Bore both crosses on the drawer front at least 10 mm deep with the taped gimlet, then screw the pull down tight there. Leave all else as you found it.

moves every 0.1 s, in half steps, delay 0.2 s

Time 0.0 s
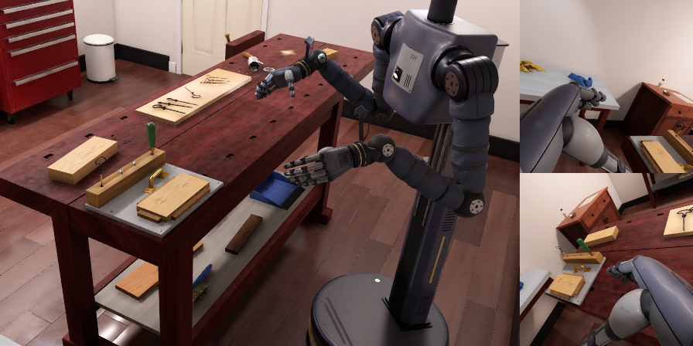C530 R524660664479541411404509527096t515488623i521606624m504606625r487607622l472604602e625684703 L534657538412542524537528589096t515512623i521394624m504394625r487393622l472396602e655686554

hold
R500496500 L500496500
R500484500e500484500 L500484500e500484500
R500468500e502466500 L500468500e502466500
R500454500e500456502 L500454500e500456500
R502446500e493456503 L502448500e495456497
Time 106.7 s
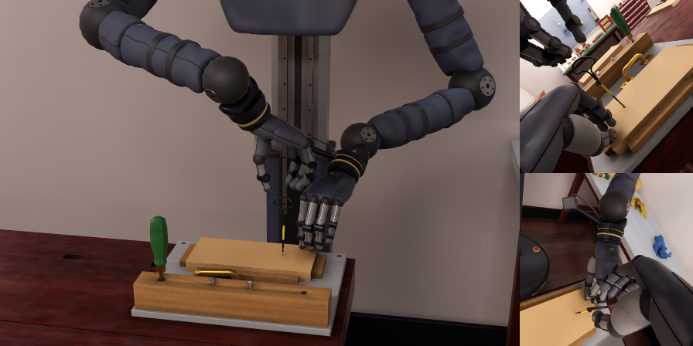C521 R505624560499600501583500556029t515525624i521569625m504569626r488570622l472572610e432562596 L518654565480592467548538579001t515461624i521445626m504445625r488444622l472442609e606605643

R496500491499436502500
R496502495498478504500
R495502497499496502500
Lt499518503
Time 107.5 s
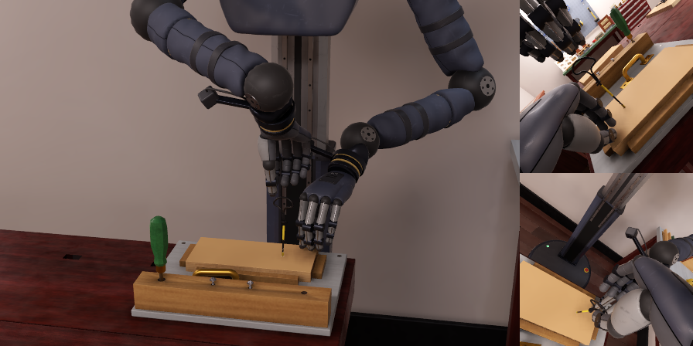C521 R503623558500600500525500597029t515525624i521569625m504569626r488570622l472572610e453558591 L518654565480592467548538579001t515461624i521445626m504445625r488444622l472442609e606606643

R501500498
hold
Lt500518502
hold
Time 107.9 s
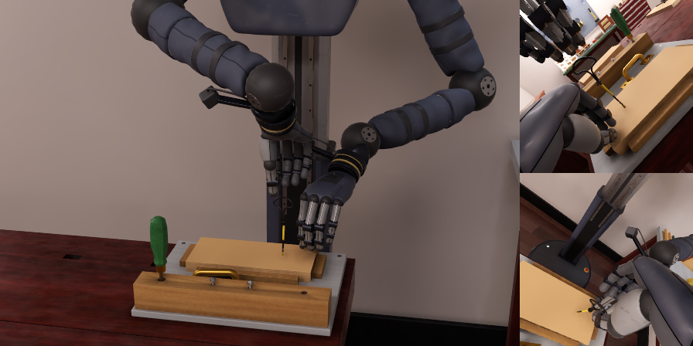C521 R504623558500600500525500597029t515525624i521569625m504569626r488570622l472572610e453558591 L518654565480592467548538579001t515461624i521445626m504445625r488444622l472442609e606606643

R501502498
R499516502504522502500
R496536507511556506500m500499500r500498500l500499500
R493546508511556504500t500505500i500496500m500494500r500494500l500495500
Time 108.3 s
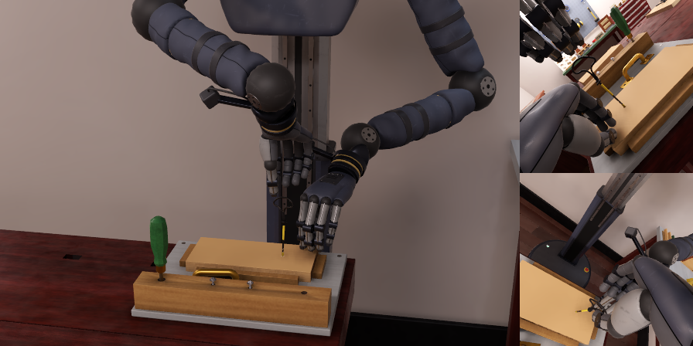C521 R504623558500600500525500597029t515525624i521569625m504569626r488570622l472572610e453558591 L518654565480592467548538579001t515461623i521445626m504445625r488444622l472442609e606606643

R495544504506528501500 Lt499517504
R497532501i500495500m500494500r500494500l500495500
R503520499t500504500i500495500m500494500r500494500l500494500 Lt500516504
R503512499i500495500m500494500r500494500l500494500
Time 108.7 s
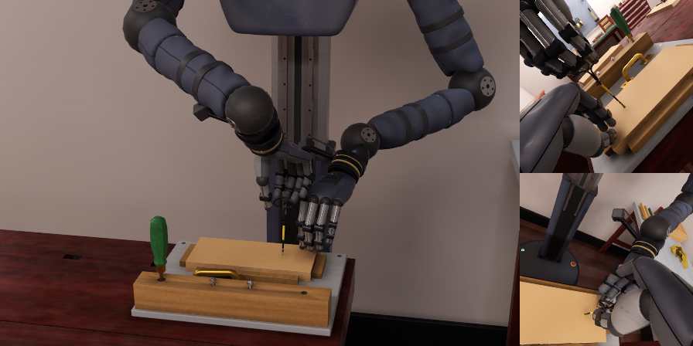C521 R503632560498600507554495584022t515528624i521566625m504565626r488565622l472568610e449564594 L518654565480592467548538579002t515462623i521445626m504445625r488444622l472442609e606606643

R500504500500502500500t500504500i500495500m500494499r500494500l500494499
R498500499500504500500t500504500i500495500m500494499r500494500l500494499
R498500499500506500500t500504500i500495500m500495500r500494500l500494500
R500502500500506500500t500504500i500495500m500496500r500495499
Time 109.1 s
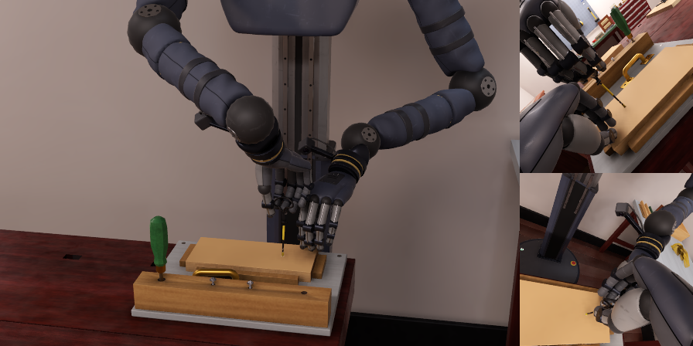C521 R503635560498600507554495584011t515532624i521560625m504557625r487558622l472561609e450566594 L518654565480592467548538579001t515461624i521445626m504445625r488444622l472442609e606606643

R501504498t500504500i500495500m500501500l500496500
R504506500499530502500t500504500i500495500l500497500e463502509
R508508507497574505500t500505500
R509506509497600505500t500505500
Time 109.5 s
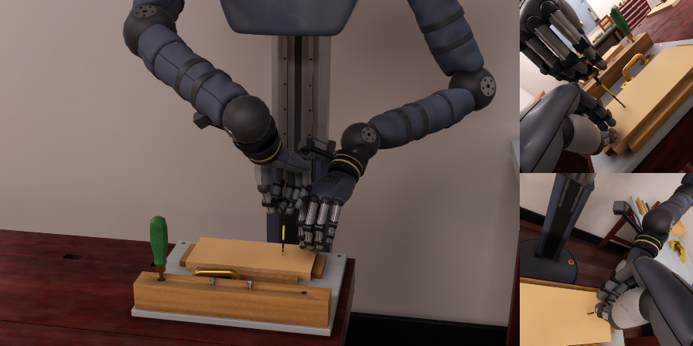C521 R503635560498600507557495582002t515537624i521554626m504554626r487551621l472555609e449566594 L518654565480592467548538579001t515461624i521445626m504445625r488444622l472442609e606606643

R511500509497606505500t500506498i499496498m500498499r500497500l500496500e395506538
R514498508498600504500t503522490i499489495m500493497e415494531 Lt499516503
R516500504498588504500t506537480i498482491m500489495r501494497e437488523
R516500500498580504500t508541475i498480489m501487493r502491496e460490515
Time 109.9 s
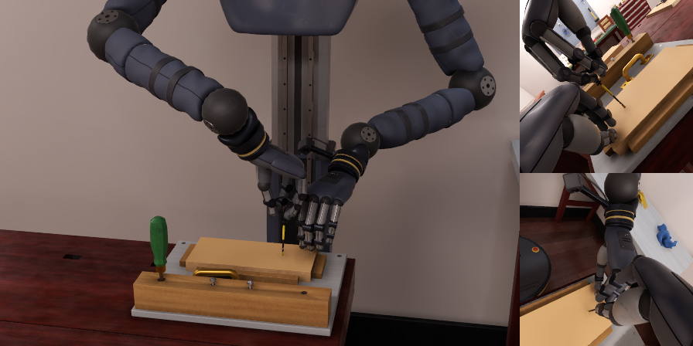C521 R505636562497600505595501531001t514537625i521550625m504556626r487552622l472552610e429568600 L518654565480592467548538579001t514461624i521445626m504445625r488444622l472442609e606605643

R515498497496576503500m501488494r501494497e471512523
R512496495496576503500t510533479m501487493r501497499e485532528
R511496492499578502500i498484491m499488494e498538524
R511496488498584504500
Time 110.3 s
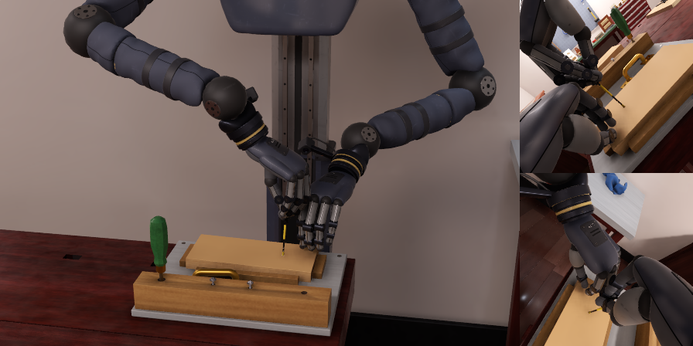C521 R508637563498600505596504471000t511547621i520545623m505555625r488548620l472549609e420568605 L518654565480592467548538579001t514461624i521445626m504445625r488444622l472442609e606605643

R513496484495590504500 Lt501516503
R509494480494598506500t510531480i498486492m502487494
R504494477496606507500m502488494
R500494475497612505500i498486492e588546503
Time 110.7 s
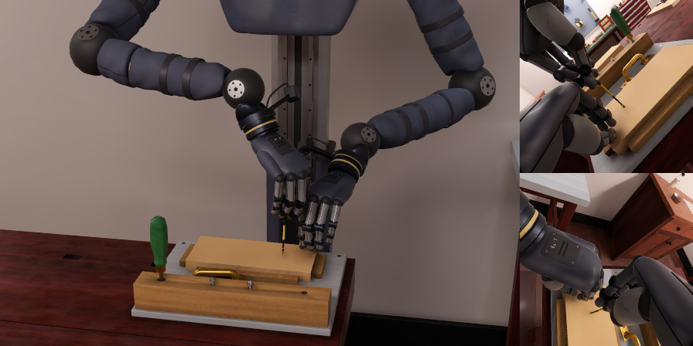C521 R510637562499600506562505422000t511548621i521543622m503555625r488547620l472549609e422578610 L518654565480592467548538579001t514460624i521445626m504445625r488444622l472442609e606605643

R498494474497612505500e598536497
R494492478496590507500t505519491i499492496m501493497r500499499e584522496 Lt500517504
Rt501502500i500499500m501499500r500501500 Lt500518504
R489488494498508504500t501499500i500501500m501501500r500502500l500502500
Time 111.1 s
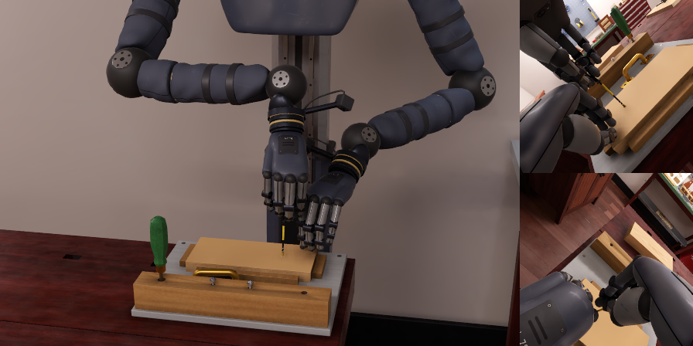C521 R512637559501600505488505401000t511548621i521543622m503554625r488547620l472549609e439589612 L518654565480592467548538579000t515460624i521445626m504445625r488444622l472442609e606605643

R490484497501492503500t501499499i501502499m501503499r500503500l500503500 Lt498518503
R492476498502488501500t501503498i500500499m500500499r500499500l500501500
R495462497t501503498i500500499m500501499r500500499l500501500
R497450496499498502500t503495499i501511500m500508500r500510499l499512500
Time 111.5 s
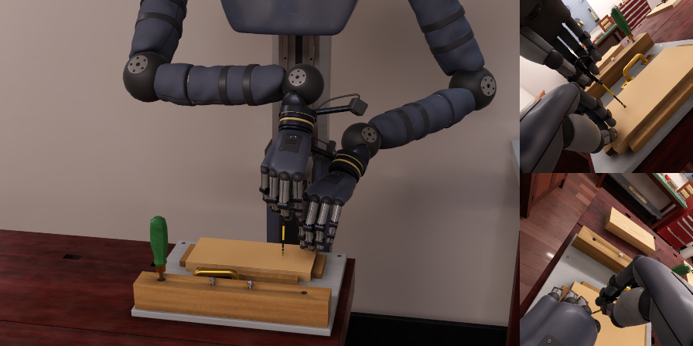C521 R511636557500600503472503404000t510542622i521546623m504556626r488551621l472551609e444590612 L518654565480592467548538579001t515460625i521445626m504445625r488444622l472442609e606605643

R501444498t505485501i501516500m500514501r500516498l499520500
R501456498499500502500t507482501i500523502m500512501r500516498l500517500
R500480500t503489502i499514502m500506500r500510500
R500496500500500500500i499506501r500502501l501504500
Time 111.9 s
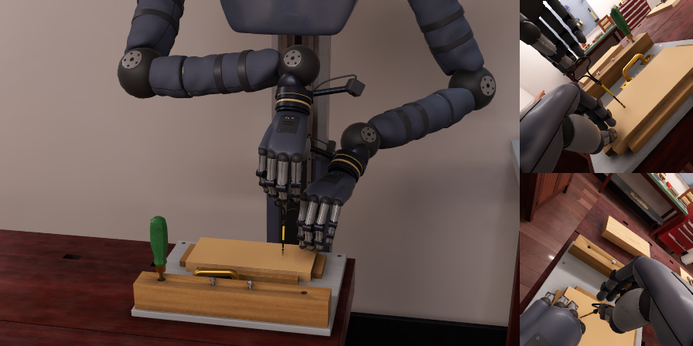C521 R511626557500600502475502403010t512535622i522557623m504564625r488562621l471562610e442588610 L518654565480592467548538579001t515461624i521445626m504445625r488444622l472442609e606605643

Rr500499501 Lt499518503
hold
hold
hold
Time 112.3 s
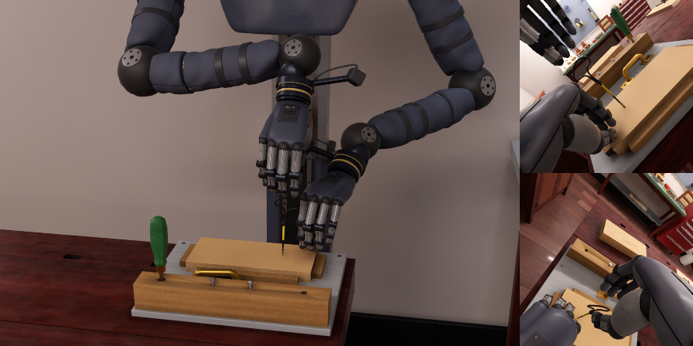C521 R511623557500600502475501403031t515524624i521570625m504570625r488571622l473572610e442587609 L518654565480592467548538579001t515461624i521445626m504445625r488444622l472442609e606605643

R499502497
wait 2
R464498507500490500500t500503500i500497500m500497500r500497500l500497500e450494507 L522488498502502496500t499521502i500497500m500497500r500497500l500497500
R426496518498480499500t500506499i500498500m500499500r500494500l500495500e405490523 L541458493505508496500t499523502i500496500m500496500r500496500l500496500
R407496524496474500500t501519495i500491498m500495499l500495500e385486539 L549434486507526492500t498522500i500491500m500492500r500492500l500492500
R405500527494472499500t500504500i500496500m500495500r500495500l500495500e385482551 L550424484512546486500t501498499
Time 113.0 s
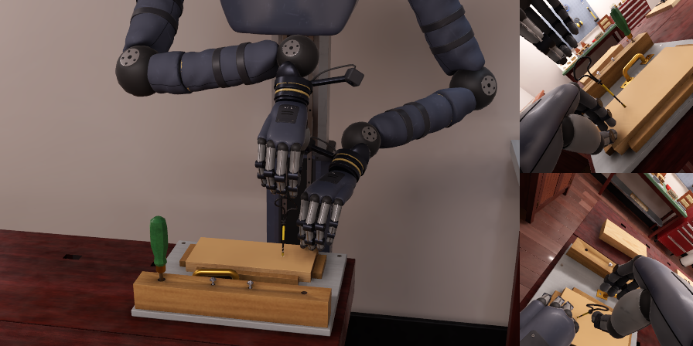C521 R508624558499600502478501403030t515524624i521570625m504569625r488570622l473572610e439587610 L520653565480593468549537579008t515468626i521444625m504444625r488444622l472442609e608604643

R417508527489474499500t500500501i500497500r500495500l500494500e392482559 L552426485514552483500t501490498m500495500r500495500l500495500
R446524527480478498500t499496502i500499501m500496500r500495500l500494500 L543440487512546486500t502490499i500495500m500494500r500494500l500494500
R475538529473482499500t500500501i500497500m500496500r500495500l500494500 L533452491511542488500t501496499i500496500
R487544532469482499500t500503500i500496500m500496500r500495500l500495500 L528456490510540490500
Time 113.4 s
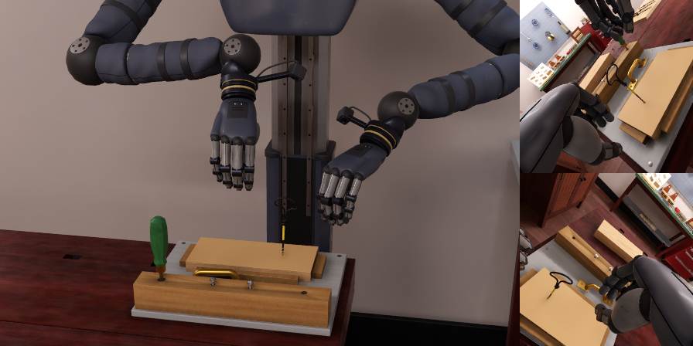C521 R489624563500600496497496400016t515533623i521564625m504564625r488563622l472565610e414583620 L530638562482596480572527564027t514479625i521436625m504436625r488436622l472434609e628581620

R487546532469482499500t500503500i500496500m500496500r500496500 L526456489509540489500i500498500
R501552528473488499500t500504500i500496500m500496500 L513464489506546489500t500501500m500499500
R517558523480494498500t500504500i500496500m500496500 L497472489503554490500
R531562519486496497500t500502500i500499500m500499500e525536525 L488478489503560490500
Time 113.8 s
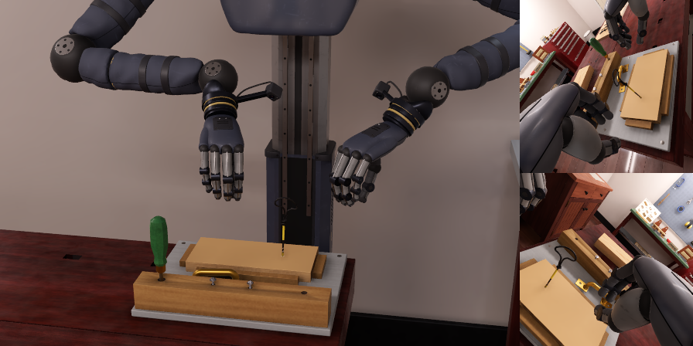C521 R485632568503597475511475404010t515534624i521560625m504559625r488557622l472558610e405586634 L537629560486599491590516541028t515475625i521432625m504432625r488431622l472429609e633560607

R532562508489496499500t501516494i500492497m500496498e529532514 L479478488500570491500
R530560496t500505499i500498500m500499500e536528501 L467478486499586490500
R522552489498500499500t502515494i499492497m500496498e534522496 L458478486499596490500
R512542491t502515493i499491496m500496498 L454480488500600488500
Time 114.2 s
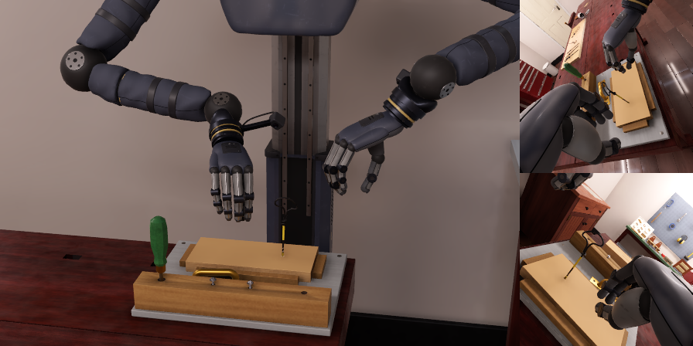C521 R490645572505593463514463408001t515540623i521556624m504555625r488556622l473558610e409593640 L535623558491600498600509499029t515475625i521431625m504431625r488431622l472429609e628557597

R504532497t500496501i500501500m500501500 L449490493499602490500
R500522500t500495502i501500500m500502501 L445502500498602492500
R500512500 L442512507497598496500
R499508502t501501500i500497499m500500501 L441520508498592499500e370500458
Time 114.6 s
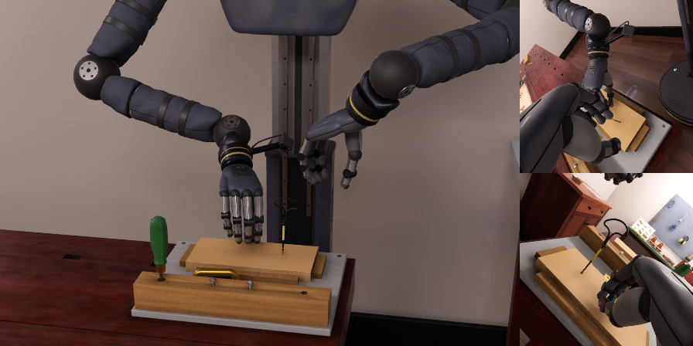C521 R493655570506593463514462408000t515546621i521555624m504553623r488556622l473558610e414597640 L526620555498600500573502432029t515475625i521431625m504431625r488431622l472429609e606560580

Rt502510496i499492497m500497499 L448522508499580497500
Rt503517492i499488495m500494497 L459518505499562497500
Rt503514494i499489496m500495498 L473512503500540500500
Rt502509496i499491497m500497499 L490504501500518500500
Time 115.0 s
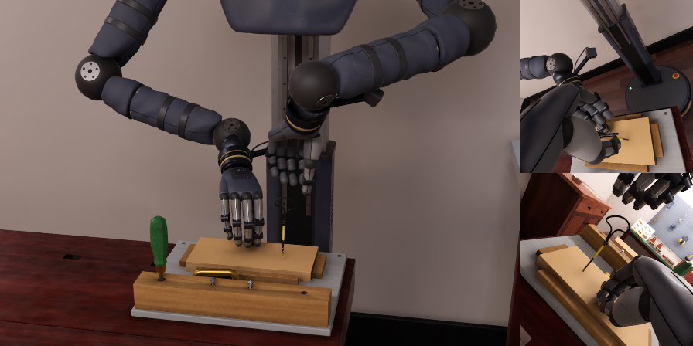C521 R493655570506592462514462409000t515546621i521555625m504554625r488556622l473558610e415597641 L513623557500600500514500401029t515475625i521431625m504431625r488431622l472429609e579561570

Rt502506498i499492498m500498500
Rt502505498
Rt502503499i499493498m500499500
Rt501500501i499495498m501500500 L504512497503500504500
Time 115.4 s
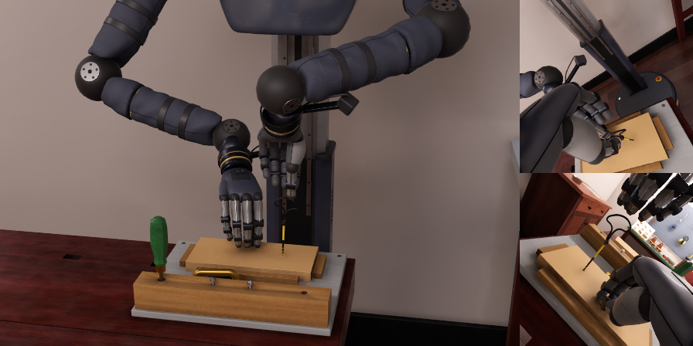C521 R493656570506593462514462409000t515548621i521555625m504553624r488556622l473558610e415597641 L510624558501600500495500400029t515475625i521431625m504431625r488431622l472429609e571561570

Rt501497501i499497498m500501500 L509532496510500508500
Rt501496502i500497499 L510542494512500507500t500494500i500505500m500505500r500506500l500505500
Rt500489503i500499500m500501500 L504542497
Rt501487504i500499500 L500534500t500494500i500505500m500505500r500506500l501505500
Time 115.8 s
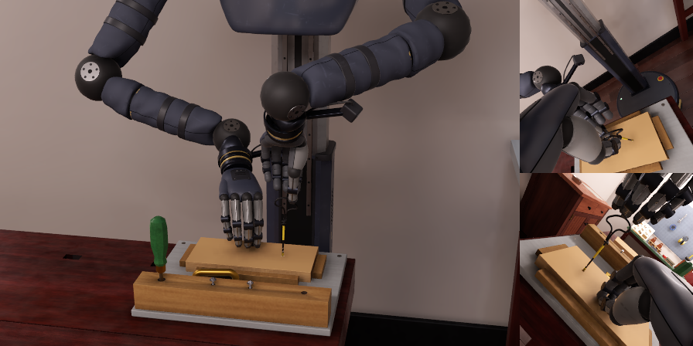C521 R493656570506592462514462409000t515548621i521556625m504554625r488556622l473558610e415597641 L511627557498600503496503400029t515475625i521431625m504431625r488431622l472429609e571563570

Rt501486505 L499522502t500495500i500505500m500505500r500506500l501506500
Rt501485505 L499510502500498500500t500495500i500505500m500505500r500506500l500505500
Rt501484505 L500504500500496500500t500495500i500506500m500505500r500506499l500505500
Rt501482504 L500500500500496500500t500495500i500506500m500506500r500506499l500505500
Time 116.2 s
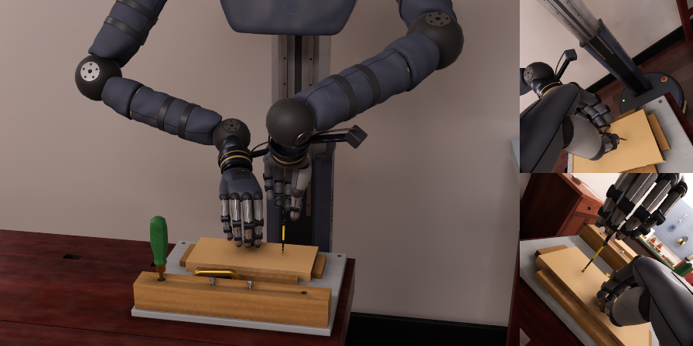C521 R493655570506592462514462409000t515546622i521556626m504555625r488556622l473558610e415597641 L511635557497600506495506400016t515469625i521437626m504437626r488438622l473435609e569566572

Rt501481504 L500500500500496500500t500495500i500506500m500506500r500506500l500505500
Rt501481504 L500500500500496500500t500495500i500506500m500506500l500505500
Rt501480504 L500502500500494500500t500495500i500505500m500501500r500503500l500505500
Rt501480504 L498504504499470497500t500495498i500503498m500502498r500504500l500506500e527502501
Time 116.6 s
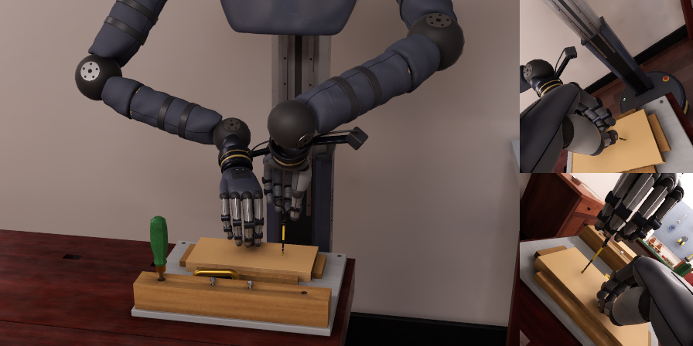C521 R493655570506592462514461409000t515543623i521556625m504555625r488556622l473558610e415597641 L511635558496600506498506400003t515462625i521444626m504444626r488446621l472442609e569567572

Rt501480504 L497506510501426494500t502483492i499509495m500505496
Rt501480504 L496504516503394495500t504470484i499515492m500509495
Rt500479504 L493502517503384495500t506463477i498519489m501512494e611514534
Rt500479504 L491498513503386495500t506464477i497520489e601502533
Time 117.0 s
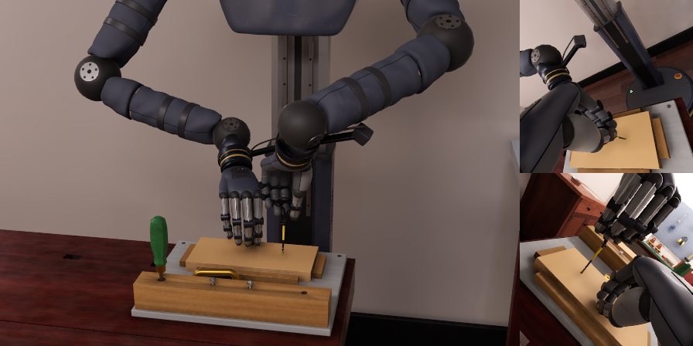C521 R493655570506592462514461409000t516541623i521555625m504555625r488556622l473558610e415598640 L511636559498600505525506403000t515459624i521449625m504445625r487450622l472449609e576568573

Rt500478504 L486496508503394495500t507471481i495517491m501513494
L482496504502402496500t506476485i497513494m500512495
Rt501478504 L482496499502410496500t506482490i498510496m501510496
Rt501478503 L483496498502416496500t507478487i498512494m502510495e534512526
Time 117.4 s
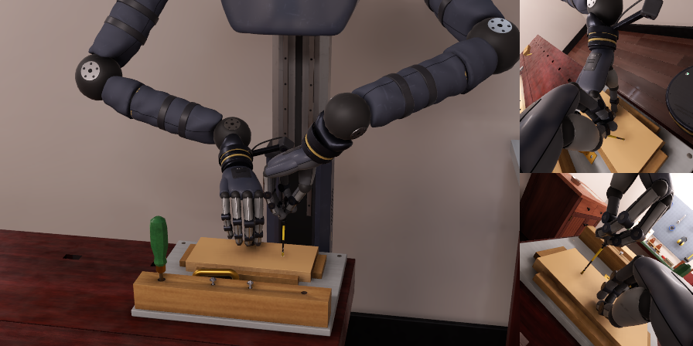C521 R493654569506592462514461409000t515541624i521555625m504555625r488556622l473558610e414597640 L510636562498600505588504453000t513448619i521453623m504445625r488452622l472450609e597570580

Rt500478503 L483498498499420497500t508474483i498515491m502512494e520548543
Rt500478503 L484498496499416497500t508472481i499516490e503586565
L486498492502410496500t508472481m501513494e483594568
L485498490503402495500i498515492e462584557
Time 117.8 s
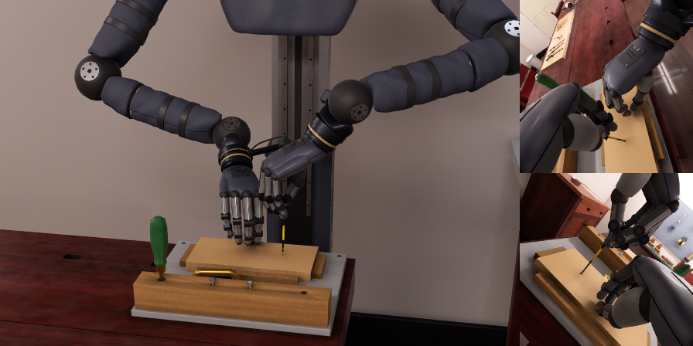C521 R493654570506592462514461409001t515539624i521555625m504555625r488556622l473558610e414597640 L506636563498600505599502514000t513449620i521454623m504446625r488452622l472450609e605574587

L483500486501392494500
Rt500479504 L486500481499384493500
L491500479501380494500
L494500485501408494500t507477485i499511493m499510494r500498500l500498500
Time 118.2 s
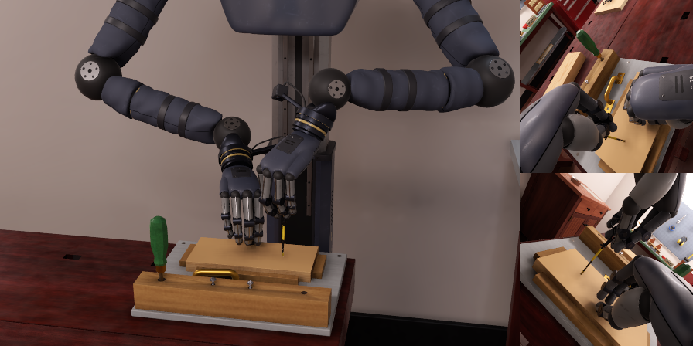C521 R493654569506592462514461409002t515538624i521555625m504555625r488556622l473558610e414597640 L503636561497600505565498576000t512449620i521454623m506445626r488451622l472450609e598592599

Rt500480503 Lt504497497i500496500m499498498r499492501l498491501
L501496498499496497500t503523504i501478503m499488500r498479500l499479501
L503490499499512497500t503533505i501474503m500484500r499476500l500477500e512490486
L504482500501522498500i501478503r501483499
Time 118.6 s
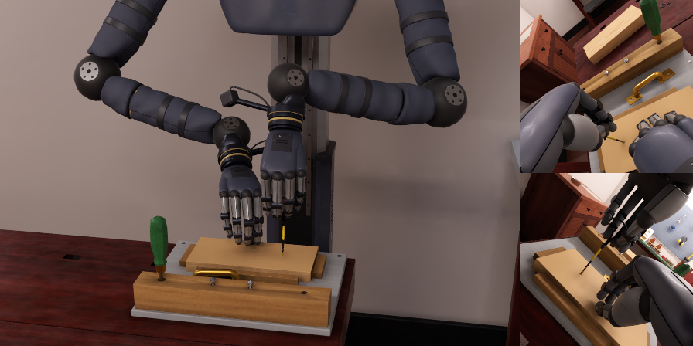C521 R493654570506592462514461409001t516539624i521555625m504555625r488556622l473558610e415597640 L502636559497600504508497600000t512449619i520453622m504444625r487449622l472447610e582602605

L503474504500536500500i500488500m500490500r502491499l501492499
L502462505499544502500l501496499
Rt499480503 L503454504500546500500r500499500
L506464506500562500500t501491499i499502500m500502500r500506500l501505500
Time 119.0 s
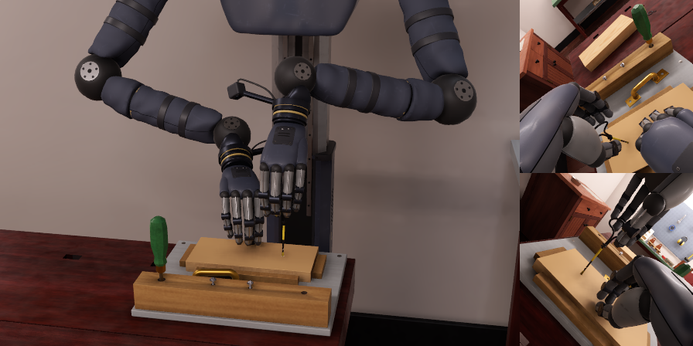C521 R493654570506592462514461409001t515539624i521555625m504555625r488556622l473558610e414597640 L502632559498600503524498597037t515480624i522428625m504428625r487426622l472424610e586599602

Rt499481503 L509484509499592502500t502476496i499510499m500506499l500506500
L512498511498608504500t500495500i500504500m500505500
L514500508500608504500t500499500m500501500e558420457
Rt499481504 L513500505500604504500t499509502i500499501m500501501e538400439
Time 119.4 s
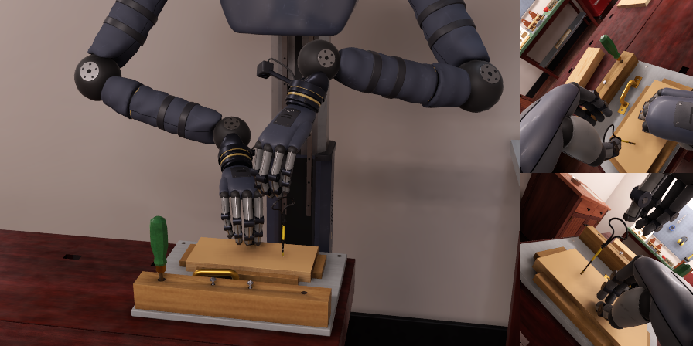C521 R493654570506592462514461409001t515539624i521555625m504555625r488556622l473558610e414597640 L503625561499600503568498573029t516472623i521429625m504428625r488429622l473427609e597591597

L514500499498596504500m500501500e517400436
L515502494499588502500i500501500e492436452
L515504494500590500500
Rt500481503 L515504494500598500500
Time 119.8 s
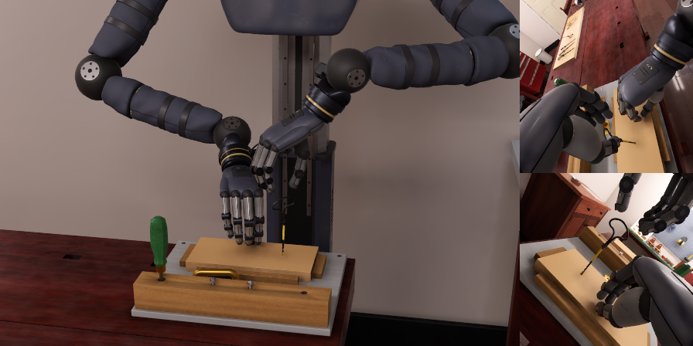C521 R494654570506592462514461409001t515539624i521555625m504555625r488556622l473558610e414597640 L506624563499600501600501505028t515474624i521431626m504431625r488430622l472428609e606572586

L512500491499604502500
L509500487499612502500
L509502484498618499500
L507502483499620497500e391474462
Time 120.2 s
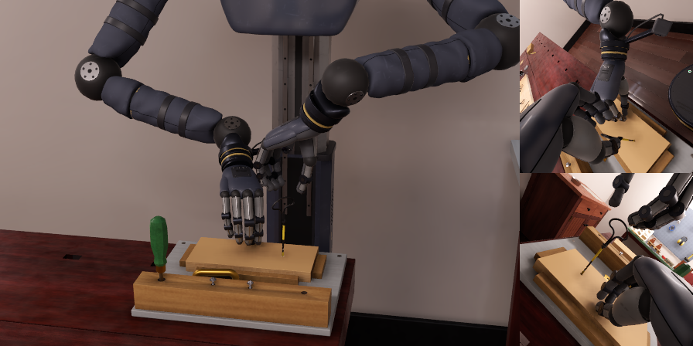C521 R494654570506592462514461409001t515539625i521555625m504555625r488556622l473558610e414597640 L510625561499600501579501439029t515475624i521431625m504431625r488430622l472428609e596568579

L502500483499606497500e404470472
L502500488499560497500
L503502495499520497500
Rt499481502
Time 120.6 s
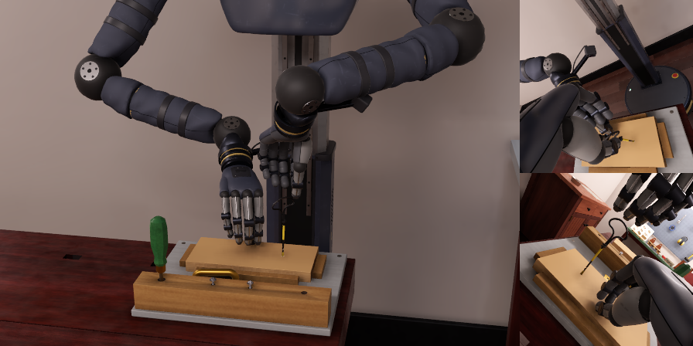C521 R493654570506592462514461409001t515539625i521555625m504555625r488556622l473558610e414597640 L511624558499600500507501400029t515475624i521431625m504431625r488430622l472428609e575564571

hold
hold
hold
L496502500
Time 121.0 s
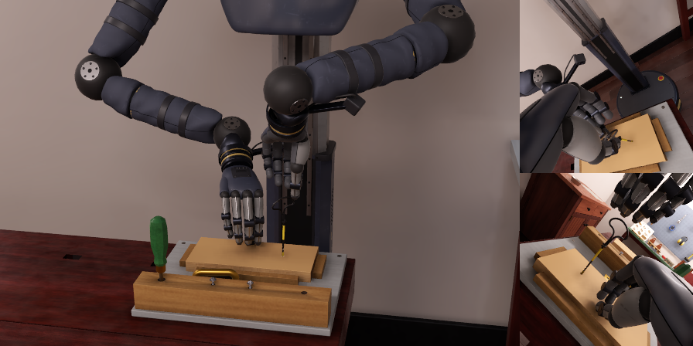C521 R493654570506592462514461409001t515539624i521555625m504555625r488556622l473558610e414597640 L511624558500600500498500400029t515475624i521431625m504431625r488430622l472428609e573563571

hold
Rt499482504
hold
hold
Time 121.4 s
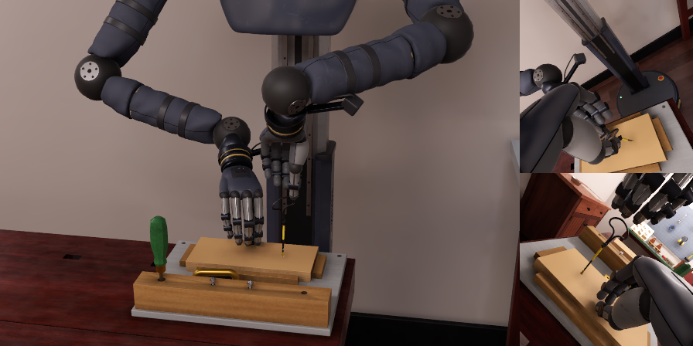C521 R493654570506592462514461409001t515539623i521555625m504555625r488556622l473558610e415597640 L511625558500600500498500400029t515475624i521431625m504431625r488430622l472428609e573563571

L496514500506468501500
Rt499483503 L492530498512442502500t500495500i500503500m500504500r500504500l500504500
L496538498510456503500i500504500r500505500l500505500
L500538500504484502500t500495500i500504500m500505500r500505500l500505500
L497528501t500495500i500504500m500505500r500505500l500505500
